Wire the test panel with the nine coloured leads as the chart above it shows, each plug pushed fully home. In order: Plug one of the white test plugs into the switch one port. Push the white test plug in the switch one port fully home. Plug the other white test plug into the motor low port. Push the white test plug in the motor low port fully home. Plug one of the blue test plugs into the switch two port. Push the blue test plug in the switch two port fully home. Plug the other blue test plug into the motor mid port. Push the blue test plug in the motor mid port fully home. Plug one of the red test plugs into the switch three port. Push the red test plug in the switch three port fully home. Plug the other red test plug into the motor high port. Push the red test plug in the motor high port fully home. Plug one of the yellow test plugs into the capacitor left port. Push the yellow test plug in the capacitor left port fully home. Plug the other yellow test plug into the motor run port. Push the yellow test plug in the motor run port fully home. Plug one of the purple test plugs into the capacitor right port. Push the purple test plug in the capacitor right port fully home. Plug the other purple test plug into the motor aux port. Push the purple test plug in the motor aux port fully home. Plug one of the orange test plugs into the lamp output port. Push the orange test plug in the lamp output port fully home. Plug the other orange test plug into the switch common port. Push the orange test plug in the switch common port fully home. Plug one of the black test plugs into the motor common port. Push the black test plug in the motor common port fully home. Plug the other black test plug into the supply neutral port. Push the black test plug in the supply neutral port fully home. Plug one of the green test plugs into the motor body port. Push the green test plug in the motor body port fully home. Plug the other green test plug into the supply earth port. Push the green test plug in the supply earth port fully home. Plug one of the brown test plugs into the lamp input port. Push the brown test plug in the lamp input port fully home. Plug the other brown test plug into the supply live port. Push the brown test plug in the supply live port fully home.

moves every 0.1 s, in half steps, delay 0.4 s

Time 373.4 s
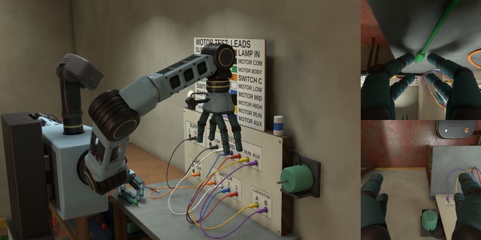C512 R524578545500600500454500589112t519434631i519566631m481566631r481434631e462551511 L453667683548564440578500562017t519516631i519484631m481483631r481517631e357600720

L502502501t500494498
L502496501t500494498i500514495m500506498r500494498
L502488501
L502476501i500514495
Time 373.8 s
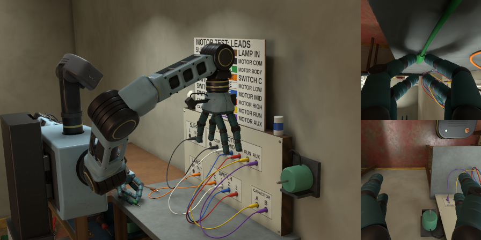C512 R523578544500600500454500589112t519434631i519566631m481566631r481434631e462551511 L453667682548564440578500563009t518512630i519486630m481491628r481508628e357600720

L498466499t500496499i500509497m500502500r500498500
L498460499t500498500i500505499m500498501r500502501
L498462499
L498466499t500497499i500505498
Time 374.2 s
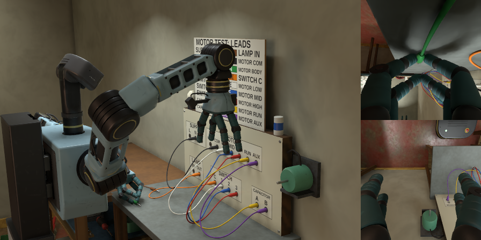C512 R524578545500600500454500589112t519434631i519566631m481566631r481434631e462551511 L453666682548564440578500563007t518511630i519488630m481494628r481506628e357600720

L498476499t500496499i500507498m500501500r500499500
L498486499
hold
hold
